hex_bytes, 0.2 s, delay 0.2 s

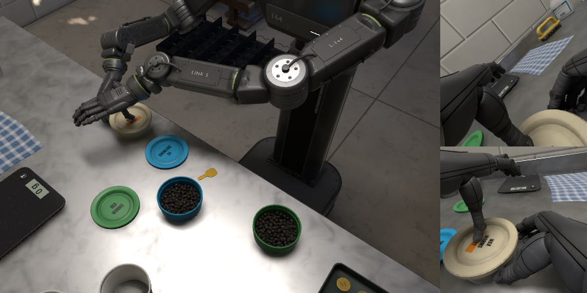R -263 744 728, 49 67 -56, -75 0 -66, 65, tips 12 1 106, 18 79 106, 3 79 105, -10 77 103, -23 77 91. L -290 703 661, -40 90 -15, 80 43 42, 81, tips 12 31 89, 18 -110 89, 4 -111 91, -10 -111 88, -26 -105 71. Camera 770, 0 77 64, 100 0 0

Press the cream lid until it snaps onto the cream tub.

7FD7FD7FA8008008000778008008008008008008008008008008008008008008008028007F8800800801000800800800800800800800800800800800800800800800
